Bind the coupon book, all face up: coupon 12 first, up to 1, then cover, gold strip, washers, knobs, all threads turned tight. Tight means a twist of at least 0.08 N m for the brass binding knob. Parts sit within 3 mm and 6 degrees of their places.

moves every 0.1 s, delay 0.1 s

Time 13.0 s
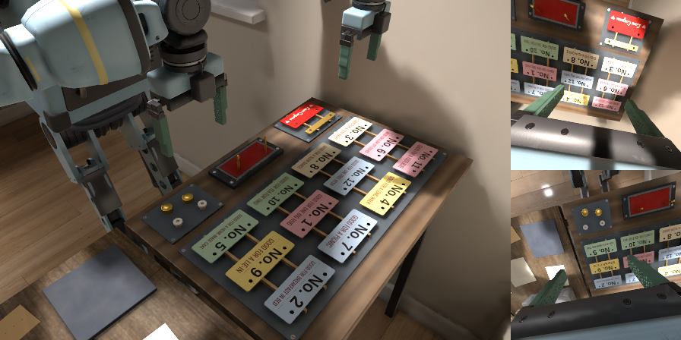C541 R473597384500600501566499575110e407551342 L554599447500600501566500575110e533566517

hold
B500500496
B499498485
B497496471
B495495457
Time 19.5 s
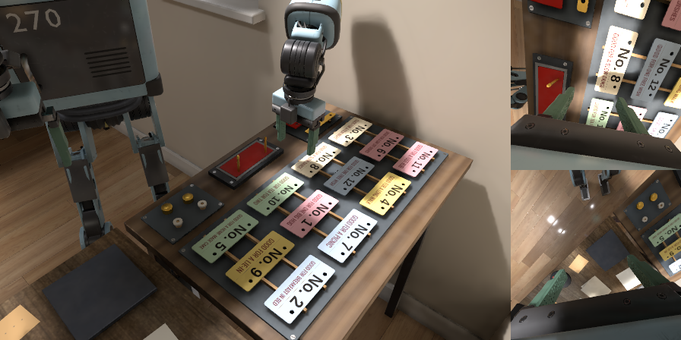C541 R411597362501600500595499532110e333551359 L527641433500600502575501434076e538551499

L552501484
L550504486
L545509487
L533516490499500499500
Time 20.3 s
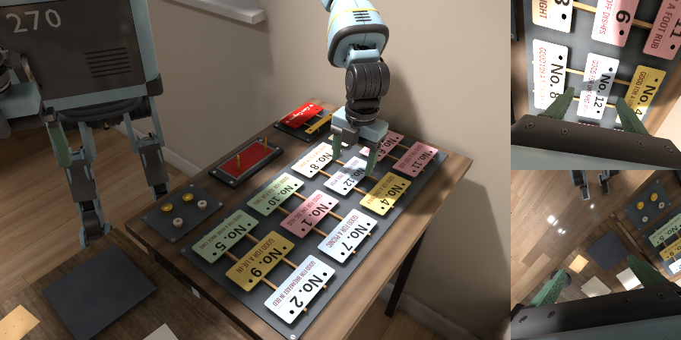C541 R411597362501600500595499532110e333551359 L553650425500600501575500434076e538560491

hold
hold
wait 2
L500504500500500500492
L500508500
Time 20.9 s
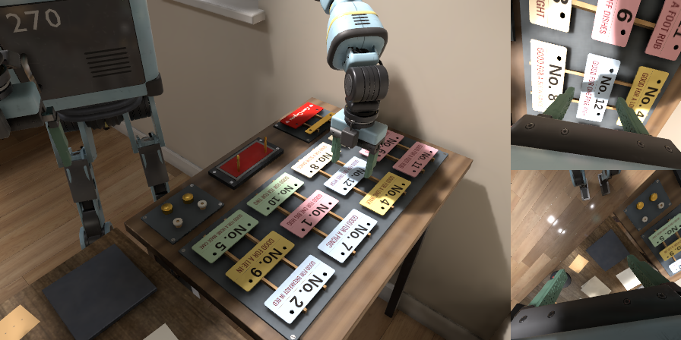C541 R411597362501600500595499532110e333551359 L553651425501600501575500434076e538560491

L500511500
L500512500
L500510500
L500506500
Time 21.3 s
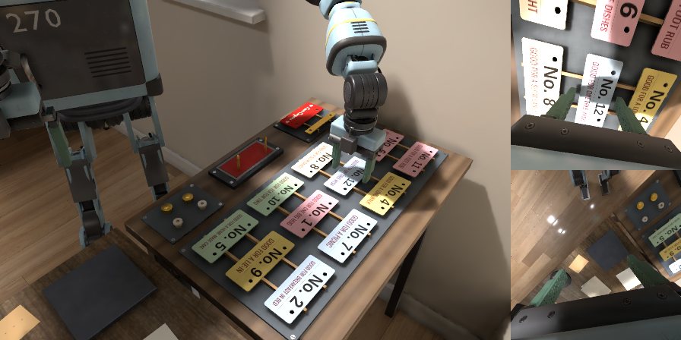C541 R411597362501600500595499532110e333551359 L553656425500600501575500434068e538563489

L500503500
hold
hold
L500500500500499500483
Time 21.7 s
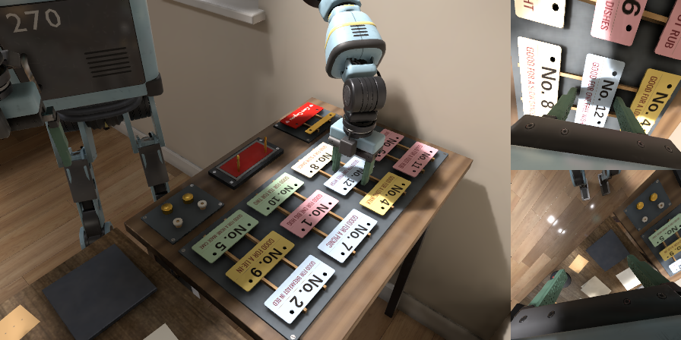C541 R411597362501600500595499532110e333551359 L553657425501600501575500434068e537563489

hold
hold
hold
L500498500
L500492500
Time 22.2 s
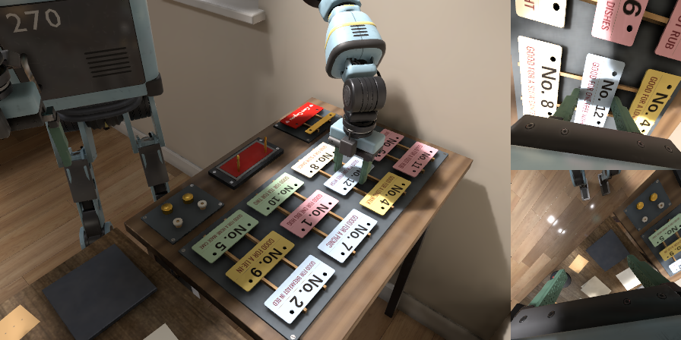C541 R411597362501600500595499532110e333551359 L553657425501600501575500434057e537563489

L499484500
L494472502
L486463504
L472467508
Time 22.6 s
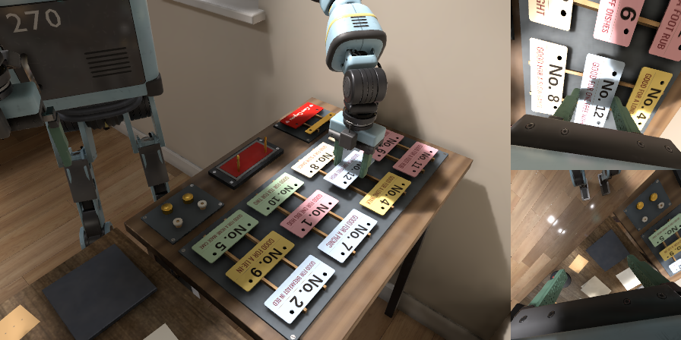C541 R411597362501600500595499532110e333551359 L552648425501600501575500434057e538557494

L459479512
L453490514
L451497514
L450500514
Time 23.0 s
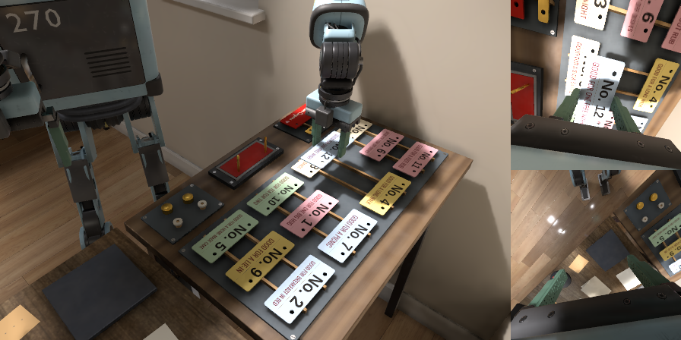C541 R411597362501600500595499532110e333551359 L534640430501600501575500434057e538551499

L449501515
L449500514
L450500514
L452500513
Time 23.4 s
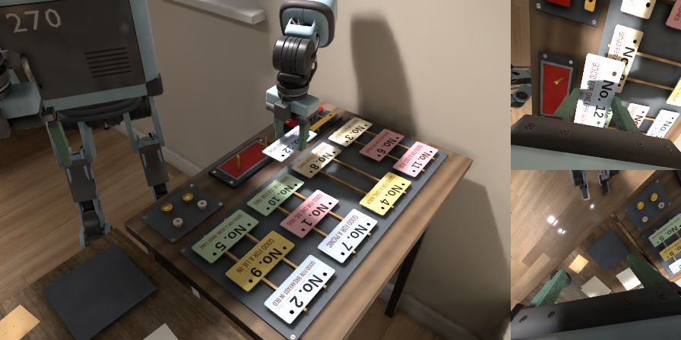C541 R411597362501600500595499532110e333551359 L513640436501600501575500434057e538551500

L455501513
L462504511
L471506508
L483508504
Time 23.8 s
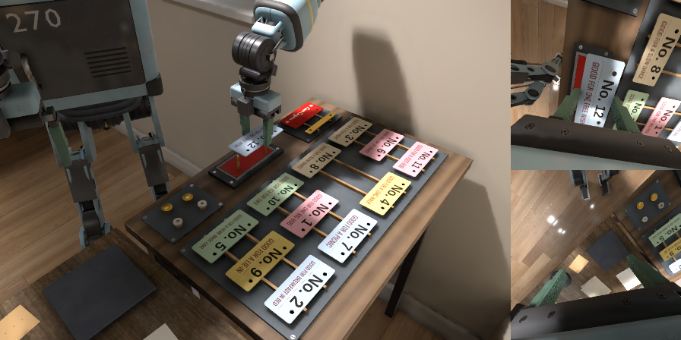C541 R411597362501600500595499532110e333551359 L495641441501600501575500434057e538558497

L493508502
hold
L500502500
hold
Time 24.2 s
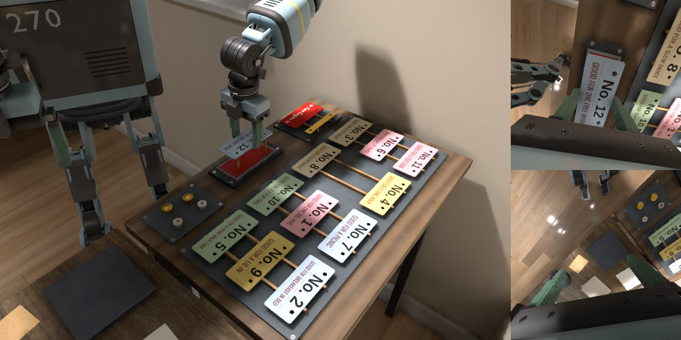C541 R411597362501600500595499532110e333551359 L492643442501600501575500434057e537560497

L500500500
hold
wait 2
L501502500
L501504500
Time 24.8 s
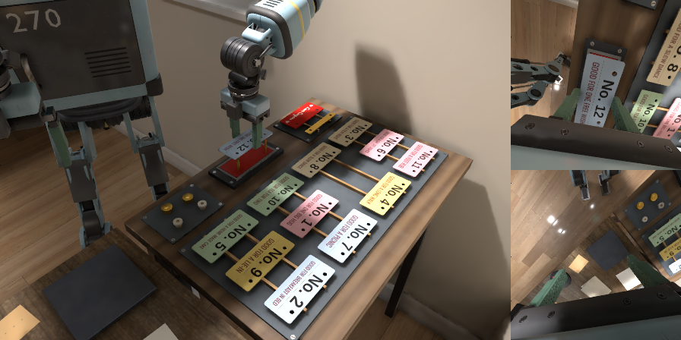C541 R411597362501600500595499532110e333551359 L492644442501600501575500434057e537560497

L500505500
L500505500
L500505500
L500506500
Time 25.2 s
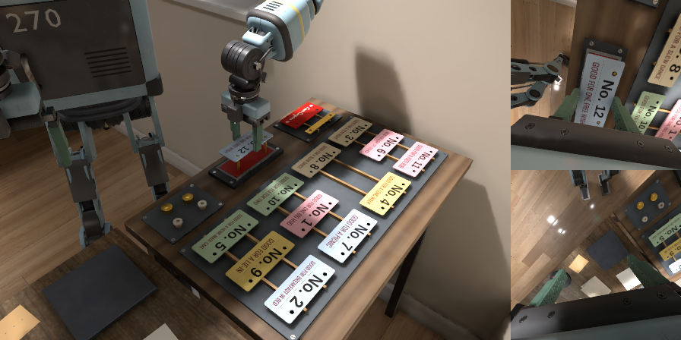C541 R411597362501600500595499532110e333551359 L492646442501600501575500434057e537561496

L500506500
L500505500
L500505500
L500505500
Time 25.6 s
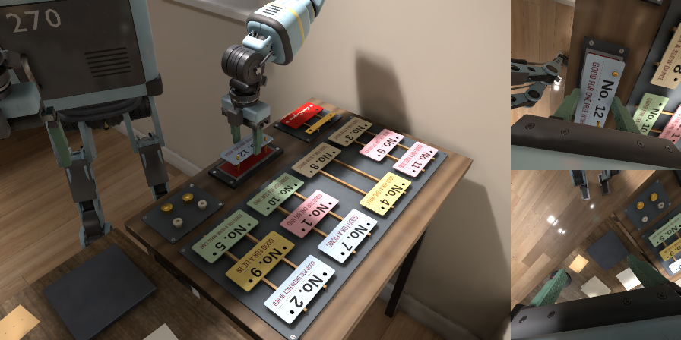C541 R411597362501600500595499532110e333551359 L492648442501600501575500434057e537562496

L500506500
L500506500
L500505501
L500505501e501499497
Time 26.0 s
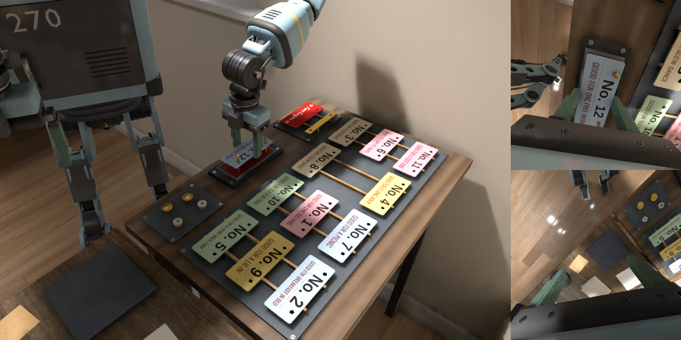C541 R411597362501600500595499532110e333551359 L492651442501600501575500434057e537564496

L500505500
L500505499
L500506500
L500506500
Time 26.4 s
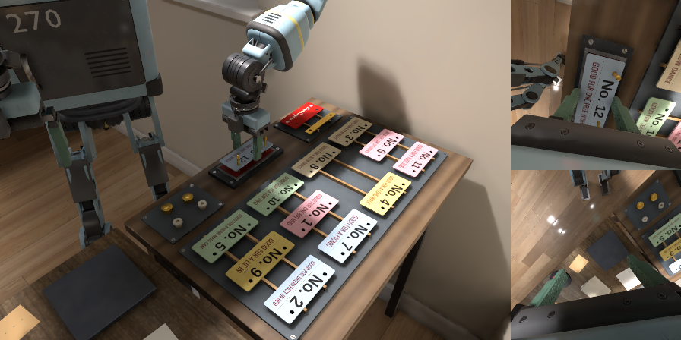C541 R411597362501600500595499532110e333551359 L492653442501600501575500434057e537564495

L500505500
L500505500
L500505500
L500505500
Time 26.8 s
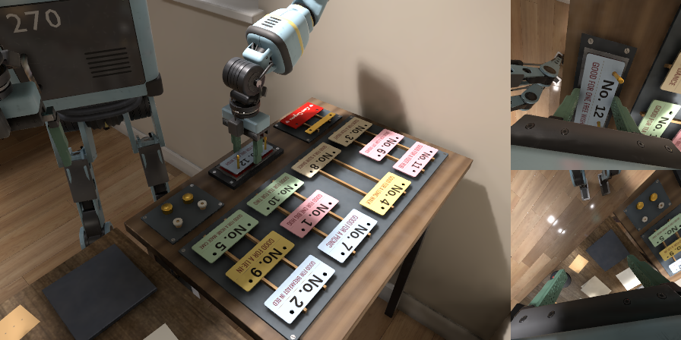C541 R411597362501600500595499532110e333551359 L492655442501600501575500434057e536566494

hold
L500501500
hold
hold
L500500500500500500510
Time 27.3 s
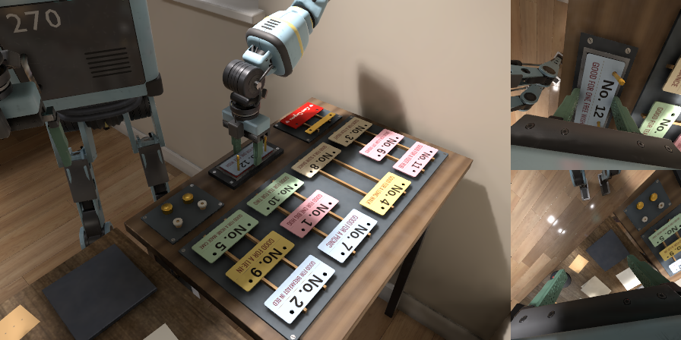C541 R411597362501600500595499532110e333551359 L492656442501600501575500434057e536566494

L500500500500500500508
hold
hold
L500495500
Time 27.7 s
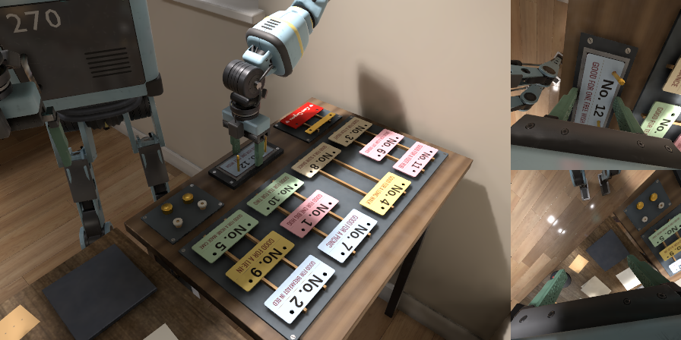C541 R411597362501600500595499532110e333551359 L492656442501600501575500434065e536566494

L500487500
L505477500
L514467500
L528469499500500500511
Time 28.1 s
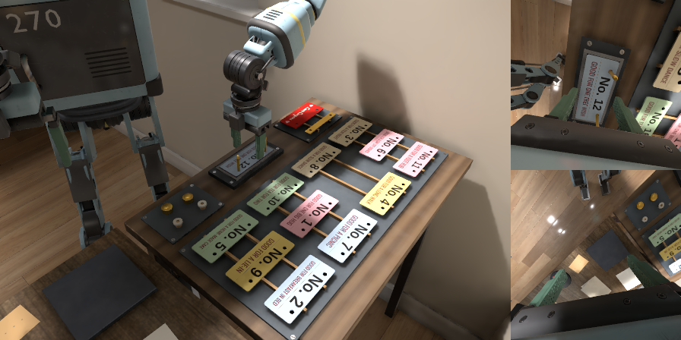C541 R411597362501600500595499532110e333551359 L495647442501600501575500434065e537559497

L543480499
L553491498
L557497498
L557499498
